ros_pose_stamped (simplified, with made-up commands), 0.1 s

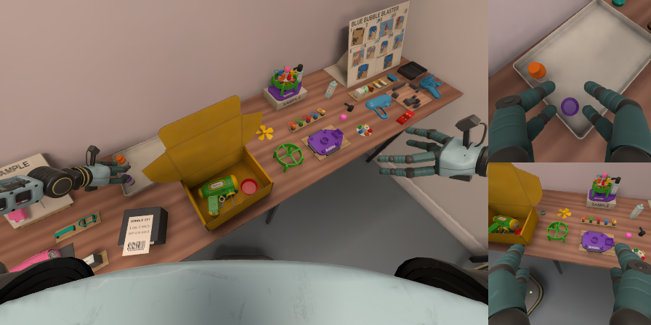R 386 -383 308, 59 49 -64, 64 -77 0, 112, tips 19 -66 131, 19 66 131, -19 66 131, -19 -66 131. L 443 447 89, 57 -14 -81, -24 -97 0, 36, tips 19 26 131, 19 -26 131, -19 -26 131, -19 26 131. Base. Head 0 60. Camera 119 0 710, 50 0 -87, 0 -100 0
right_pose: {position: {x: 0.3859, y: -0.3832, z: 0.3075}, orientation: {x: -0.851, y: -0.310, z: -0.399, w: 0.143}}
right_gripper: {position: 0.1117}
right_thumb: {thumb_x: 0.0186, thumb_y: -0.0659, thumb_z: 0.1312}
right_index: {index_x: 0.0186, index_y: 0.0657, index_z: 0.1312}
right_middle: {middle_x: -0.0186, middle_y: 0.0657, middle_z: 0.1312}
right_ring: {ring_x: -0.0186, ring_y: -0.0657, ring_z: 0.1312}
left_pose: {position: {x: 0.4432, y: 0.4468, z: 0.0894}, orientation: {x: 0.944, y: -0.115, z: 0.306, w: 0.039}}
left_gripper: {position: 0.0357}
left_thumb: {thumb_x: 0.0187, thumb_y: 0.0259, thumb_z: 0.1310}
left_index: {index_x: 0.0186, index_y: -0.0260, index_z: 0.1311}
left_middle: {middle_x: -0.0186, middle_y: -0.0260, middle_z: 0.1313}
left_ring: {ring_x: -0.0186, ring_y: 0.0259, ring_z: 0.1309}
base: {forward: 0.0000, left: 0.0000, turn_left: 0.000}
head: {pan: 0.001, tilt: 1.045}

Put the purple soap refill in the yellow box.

right_pose: {position: {x: 0.3858, y: -0.3830, z: 0.3076}, orientation: {x: -0.851, y: -0.310, z: -0.400, w: 0.143}}
left_pose: {position: {x: 0.4463, y: 0.4470, z: 0.0666}, orientation: {x: 0.944, y: -0.115, z: 0.306, w: 0.038}}
left_gripper: {position: 0.0126}
left_thumb: {thumb_x: 0.0187, thumb_y: 0.0146, thumb_z: 0.1310}
left_index: {index_x: 0.0186, index_y: -0.0146, index_z: 0.1311}
left_middle: {middle_x: -0.0186, middle_y: -0.0145, middle_z: 0.1313}
left_ring: {ring_x: -0.0186, ring_y: 0.0145, ring_z: 0.1309}
